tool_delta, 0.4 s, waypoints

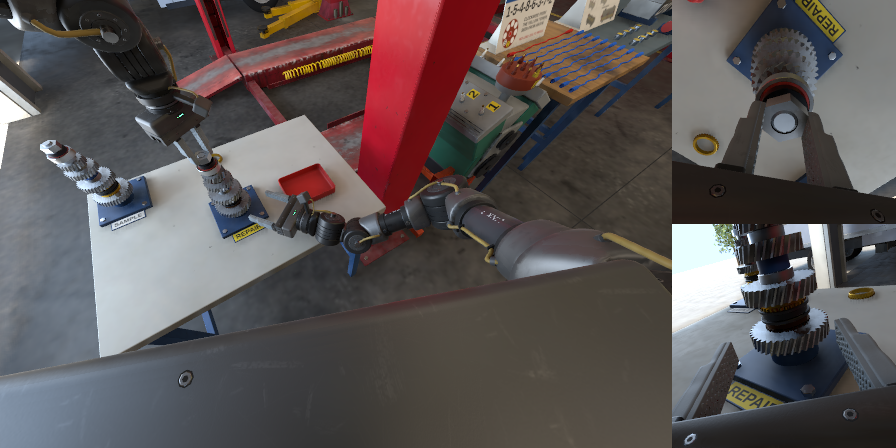R -212 530 367, -94 -2 34, 34 0 94, 80. L -318 372 404, 0 100 0, -49 0 -87, 31. Base. Camera 612, 0 87 50, 100 0 0

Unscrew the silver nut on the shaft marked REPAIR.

R500500500 L501500500500500400469 B500500500
